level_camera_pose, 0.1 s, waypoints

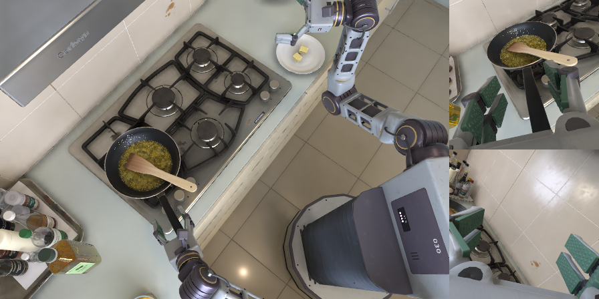R 140 710 653, -100 7 3, 1 -35 94, 112. L -154 961 136, -41 54 73, 87 -1 50, 68. Camera 1135, 0 94 35, 100 0 0
R535678413400507503501465594112 L462740284459554573587499550068

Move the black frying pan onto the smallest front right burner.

R535677413400507503501465594112 L461742284457555572586500551068
